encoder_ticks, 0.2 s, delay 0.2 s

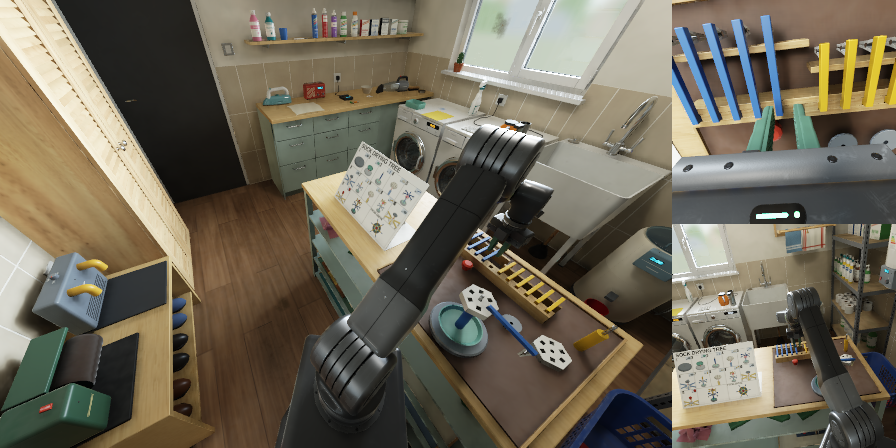R joints 40 57 57 0 66 16, 512 -462 102, -1 0 -100, -83 -56 0, 21. Torso joints 525. Base. Camera -85 8 712, 73 10 -68, 13 -99 0
2501,2698,2697,2046,2800,2234,21,525,0,0,2048

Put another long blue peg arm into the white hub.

2497,2732,2662,2050,2799,2221,21,525,0,0,2048
